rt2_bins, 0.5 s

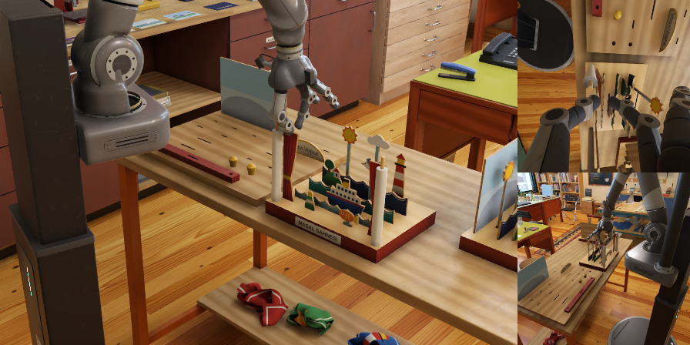R 486 -57 247, 12 5 -99, 95 28 13, 11, tips 0 -18 175, 30 118 163, 0 17 178, -30 119 161. Base. Camera -412 -1423 917, 45 77 -44, 86 -50 0

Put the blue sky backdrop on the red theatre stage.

0 133 170 148 128 128 128 235 128 128 128 128 132 124 128 128 128 128 129 127 128 128 128
